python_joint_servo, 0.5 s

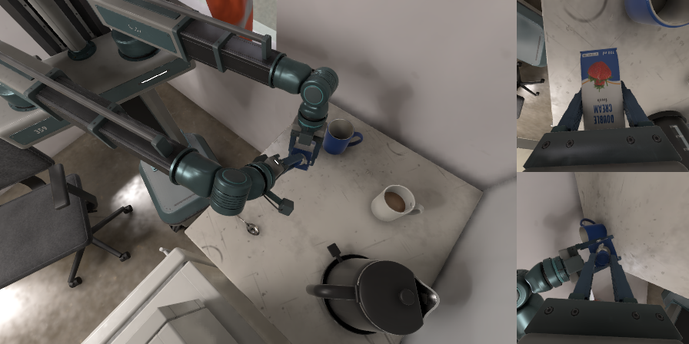R joints -27 160 164 51 -79 -159, 654 343 1046, -18 76 -62, -6 -64 -76, 26. L joints 26 91 114 12 -88 -79, 625 398 962, 12 -16 -98, 79 61 0, 54. Torso joints 707. Camera 858 145 1585, -39 18 -90, 53 84 -6
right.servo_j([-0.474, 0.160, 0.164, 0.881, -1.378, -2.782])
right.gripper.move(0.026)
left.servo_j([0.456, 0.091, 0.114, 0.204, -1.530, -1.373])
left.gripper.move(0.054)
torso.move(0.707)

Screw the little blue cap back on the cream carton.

right.servo_j([-0.480, 0.162, 0.166, 0.874, -1.383, -2.781])
right.gripper.move(0.020)
left.servo_j([0.455, 0.091, 0.114, 0.202, -1.529, -1.372])
left.gripper.move(0.051)
